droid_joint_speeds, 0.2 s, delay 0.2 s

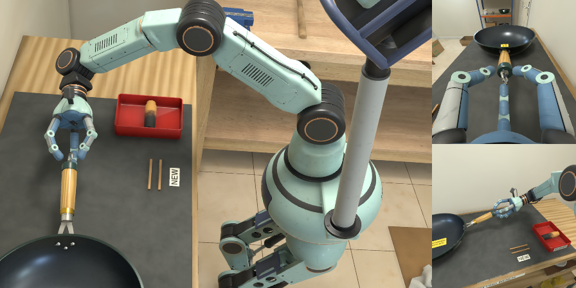R joints 5 45 74 71 92 -8, 550 185 136, -14 96 -26, 86 -1 -52, 35, tips 0 -25 147, 22 13 146, -22 13 147. Torso joints 248. Base. Camera 312 1032 1102, -7 -70 -72, -99 -4 13

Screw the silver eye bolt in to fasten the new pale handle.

[-0.01, -0.03, 0.05, -0.02, -0.04, -2.14, 0.75, 0.000, 0.000, 0.000, 0.000, 0.000, 0.000, 0.000, 0.000, 0.000, 0.000, 0.000, 0.000, 0.00]
